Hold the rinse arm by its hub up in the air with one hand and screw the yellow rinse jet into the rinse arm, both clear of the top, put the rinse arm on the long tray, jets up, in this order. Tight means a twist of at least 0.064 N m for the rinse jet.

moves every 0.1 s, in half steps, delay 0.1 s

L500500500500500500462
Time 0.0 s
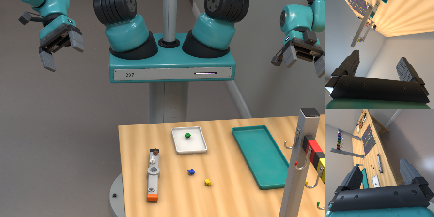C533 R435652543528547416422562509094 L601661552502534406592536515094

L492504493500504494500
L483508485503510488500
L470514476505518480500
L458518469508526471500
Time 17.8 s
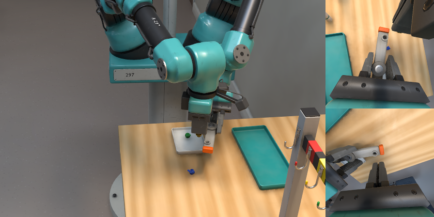C533 R524682504500600500482500402003 L533693519488577437402500518032

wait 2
R514504501
R528508502
R532510502
R524508502
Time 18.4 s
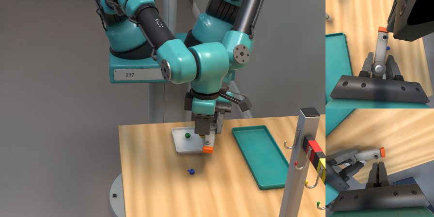C533 R527683504500600500482500402003 L533693519488577437402500518032

R516512503
R506514504
R500512504
R496508502
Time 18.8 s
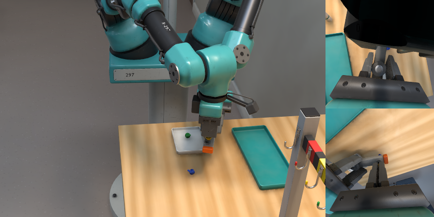C533 R530685505500600500482500402003 L533693519488577437402500518032

R498506500
hold
R500500500
hold
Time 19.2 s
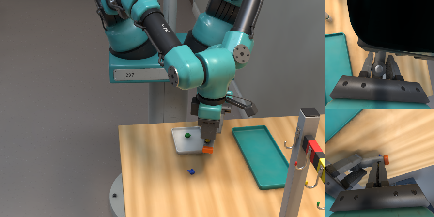C533 R530686505500600500482500402003 L533693519488577437402500518032

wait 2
R498502502
R498504502
hold
R498502502
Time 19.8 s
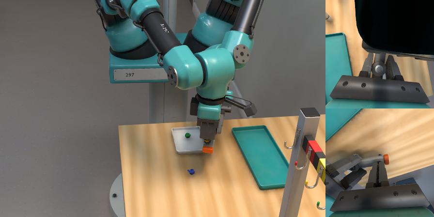C533 R529687505500600500482499402003 L533693519488577437402500518032

R498502502
R500500500
hold
hold
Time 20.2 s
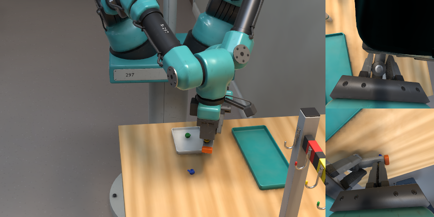C533 R529687505500600500482500402003 L533693519488577437402500518032

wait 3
R500500500500502500500
R500500500500504500500
R500502500500514500500
R500502500500550500500
R500500500500588500500
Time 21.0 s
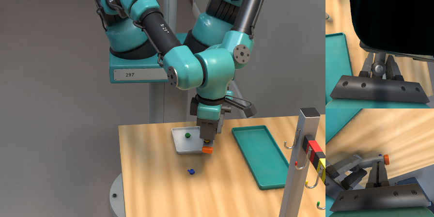C533 R529687505500600500478500403003 L533693519488577437402500518032

R500500500500604500500
R500500502500606500500
R500500502500608500500
R500500502500608500500
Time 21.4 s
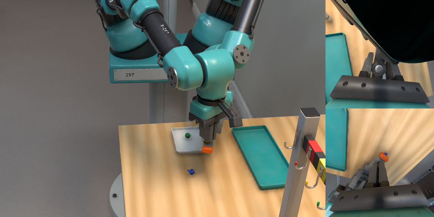C533 R529687505500600500419500441003 L533693519488577437402500518032

R502500500500608500500
R502500500500608500500
R502500500500606498500
R502500502500606498500 L498500500
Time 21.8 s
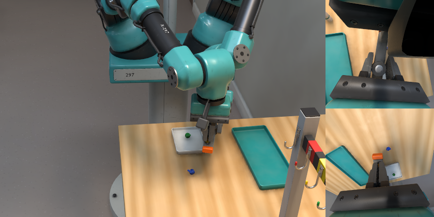C533 R529687505500600499402500519003 L533693519488577437402500518032

R502500502500604500500
R502500500500604500500
R502498500500604498500
R502498500500606498500
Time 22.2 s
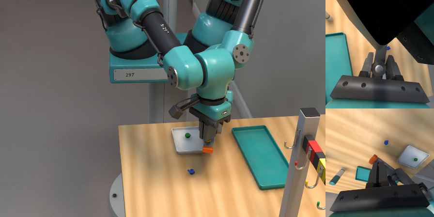C533 R529687505500600499443501582003 L533693519489577437401500517032

R502498500500590500500
R502498498500572500500
R502498500500542500500
R502500500
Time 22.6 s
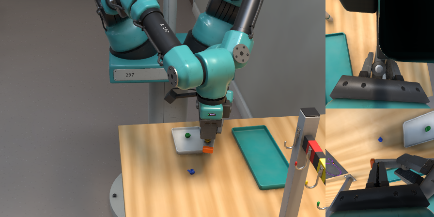C533 R529687505500600499508501600003 L533693519489577437401500517032

hold
R500500500500500500500
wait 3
R500498500
hold
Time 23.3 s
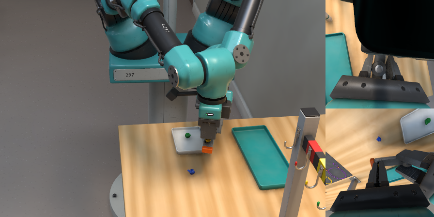C533 R530687505500600499514501599003 L533693519488577437402500518032

hold
hold
R500500500500486500500
R500500500500466500500
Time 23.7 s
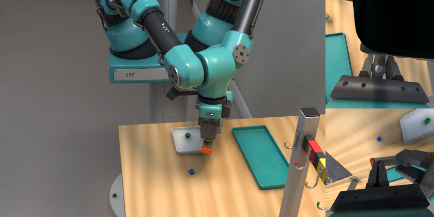C533 R530686505500600499513501599003 L533693519488577437402500518032

R500498500500436502500
R500498500502410502500
R500500500504398502500
R498500498504396502500
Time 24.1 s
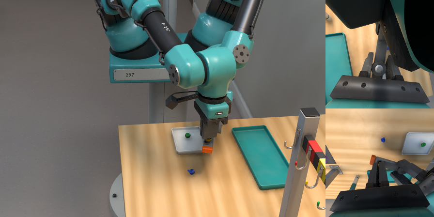C533 R530686505499600500460500592003 L533693519488577437402500518032

R498498498502398502500
R500498500504398502500
R500500500504396502500
R500500500504396502500
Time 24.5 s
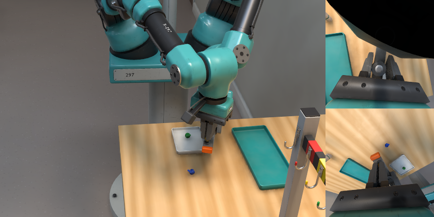C533 R530686505497600501408497538003 L533693519488577437402500518032

R500500500506394502500
R500500500508396503500
R500500500508398503500
R500500500508396503500
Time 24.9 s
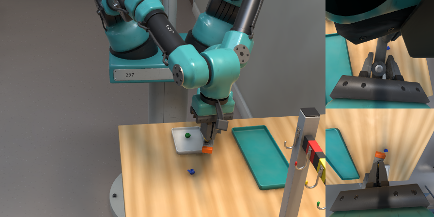C533 R529686505494600502408495462003 L533693519488577437402500518032

R500500500508396503500
R500500500508400501500
R500500500508414501500
R500500500506436500500
